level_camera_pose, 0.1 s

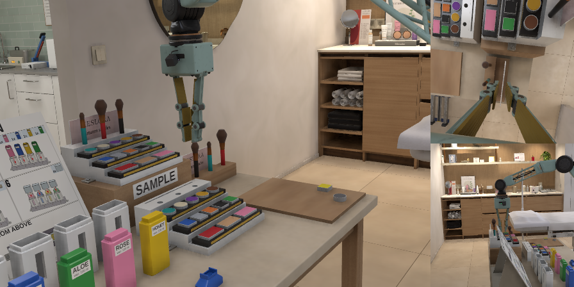R -80 319 1388, 0 100 -2, -80 2 60, 20. Camera 455, -1 25 97, 100 5 0
R480580597500600498420502560020

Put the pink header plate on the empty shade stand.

R480584597499600500419499559020
